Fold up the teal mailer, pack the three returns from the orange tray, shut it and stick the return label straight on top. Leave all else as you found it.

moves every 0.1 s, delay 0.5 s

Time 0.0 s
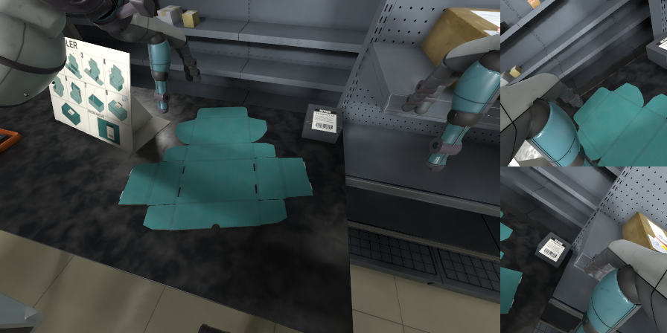C552 R573553310501600500530500595119t521486652i530630654m506630655e657549237 L459562356499600499471499404119t522514652i530370654m506370654e354560301 E517552

hold
B498502500
B491506501
B481511501
B472517502
B463523502
B456528503
B450532503
B446535504
B442537504
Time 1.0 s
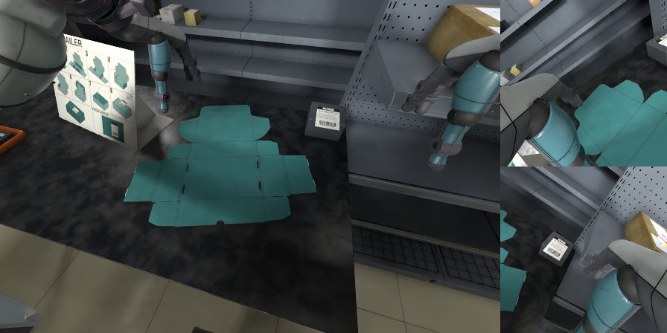C552 R573553310500600499530501595119t521486652i530630654m506630655e657548237 L459562356499600499471499404119t522514652i530370654m506370654e353560301 E517552

B440538504
B441537504
B443536503
B446534503
B450532503
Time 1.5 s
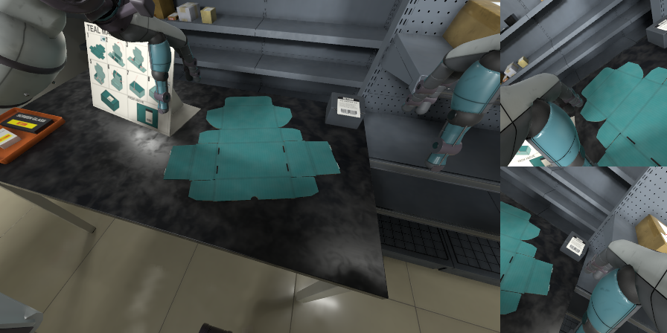C552 R573553310500600500530500595119t521486652i530630654m506630655e660549239 L459562356499600499471499404119t522514652i530370654m506370654e357560303 E517552

B456528503
B464523503
B472517502
B482511501
B491506500
